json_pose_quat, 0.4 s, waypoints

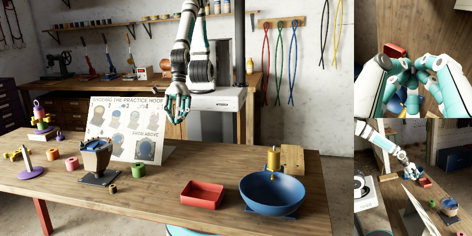R 497 26 220, 45 4 -89, -65 70 -30, 9, tips 0 -17 146, 17 -5 146, 7 9 147, -6 7 146, -11 -4 146. Base. Camera 1463 436 596, -87 -37 -33, -36 93 -9
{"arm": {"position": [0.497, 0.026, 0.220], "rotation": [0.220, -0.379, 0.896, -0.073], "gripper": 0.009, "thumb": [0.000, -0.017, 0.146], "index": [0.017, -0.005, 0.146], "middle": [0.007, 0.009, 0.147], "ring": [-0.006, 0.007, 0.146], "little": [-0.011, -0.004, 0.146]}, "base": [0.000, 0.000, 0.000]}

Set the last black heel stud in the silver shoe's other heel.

{"arm": {"position": [0.561, -0.103, 0.225], "rotation": [0.174, -0.390, 0.896, -0.120], "gripper": 0.000, "thumb": [0.000, -0.010, 0.142], "index": [0.007, -0.004, 0.141], "middle": [0.000, -0.002, 0.140], "ring": [-0.002, 0.001, 0.142], "little": [0.001, -0.002, 0.139]}}
